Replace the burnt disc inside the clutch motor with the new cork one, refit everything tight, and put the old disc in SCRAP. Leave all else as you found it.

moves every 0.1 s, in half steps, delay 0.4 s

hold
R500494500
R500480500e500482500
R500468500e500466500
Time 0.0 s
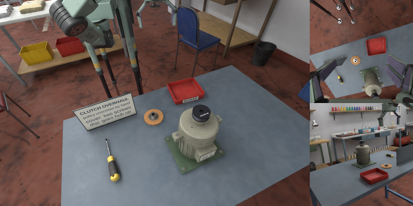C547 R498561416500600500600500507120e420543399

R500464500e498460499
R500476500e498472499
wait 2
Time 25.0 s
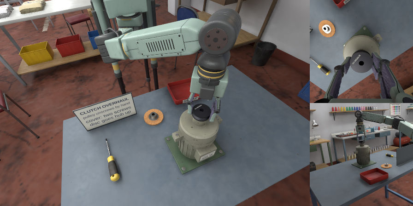C547 R530595328500600500598500478055e458561376

R500500500500476500500
hold
hold
R500500500500504500510
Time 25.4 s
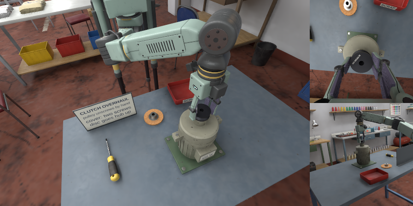C547 R530595328500600500586500551055e459562376

R500500500500510500507
R500500500500536500500
R500500500500566500500
R500500500500592500500
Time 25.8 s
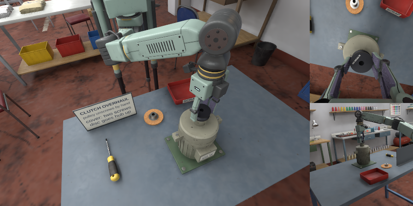C547 R530595328500600500580500559055e459563376

R500498500500608500500
R500498500500612500500
R500500500500618500500
R500502500500618500500
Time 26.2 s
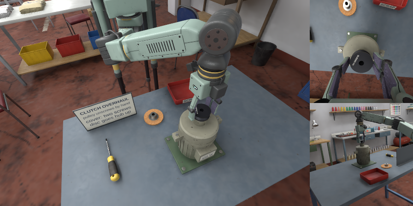C547 R530595327500600500592500538062e459562376

R500500500500614500500
R500500500500614500500
R500498500500616500500
R500500500500616500500
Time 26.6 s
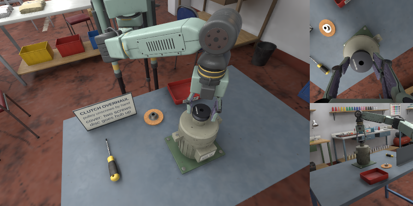C547 R530595327500600500591500459062e459560376

R500500500500618500500
R500500500500614500500
R500500500500614500496
R500500500499602498500
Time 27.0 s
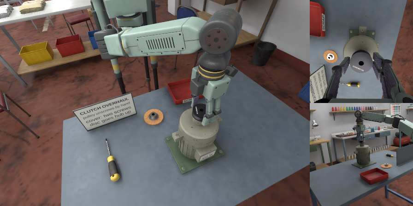C547 R530595328500600500533500406062e458558377

R500500500499584498483
R500500500500554500500
R502500499500524500500
R502500499500496500500
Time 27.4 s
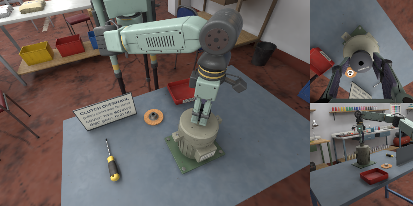C547 R530595327500600500452500412061e458555378

R500500500500472500500
R500500500500436500500
R500500500500404500500
R502500499500388500500
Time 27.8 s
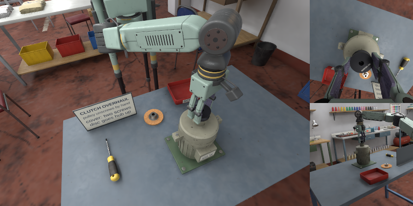C547 R530595328500600500420500440054e458554379

R502500499500384500500
R502500499500382500500
R500500500500382500500
R500500500500384500500
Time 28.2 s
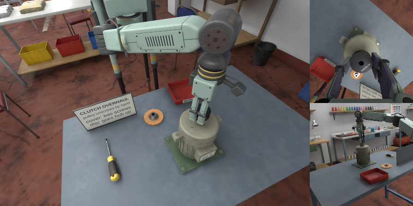C547 R530595328500600500451500413054e458555378

R500500500500384500500
R502500499500382500500
R502500499500382500500
R502500499500384500500
